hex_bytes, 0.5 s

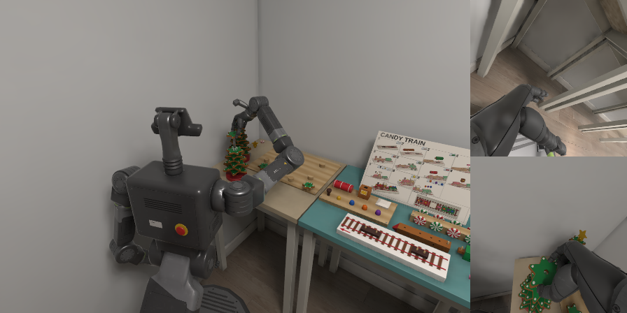R -35 554 1235, -39 91 -13, -32 0 95, 32, tips 15 14 124, 15 76 125, 6 45 63, -10 43 56, -22 42 51. L -187 1177 908, 85 22 -48, -39 -33 -86, 96, tips 15 12 123, 21 -106 124, 4 -106 125, -13 -107 122, -28 -104 102. Base. Camera 1670, -3 49 87, 100 6 0

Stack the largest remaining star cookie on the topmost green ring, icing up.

7A180C8EE8077F9805D50800800800800800800800800800800800800800800800800800800800800800000800800800800800800800800800800800800800800800800800800
